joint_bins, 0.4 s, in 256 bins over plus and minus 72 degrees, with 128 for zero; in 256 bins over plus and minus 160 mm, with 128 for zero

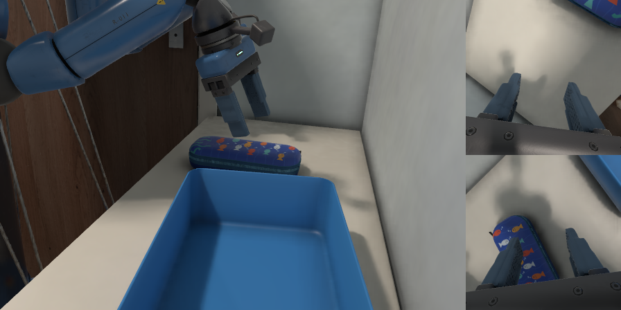R joints -14 0 122 0 -98 -137, 481 -115 135, 38 9 -92, -44 -86 -27, 60. L joints -7 -6 129 0 -101 108, 447 172 135, 37 -4 -93, -91 -20 -36, 60. Torso joints 654. Base. Camera 506 -757 317, -7 93 -36, 99 9 4

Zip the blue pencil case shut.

done
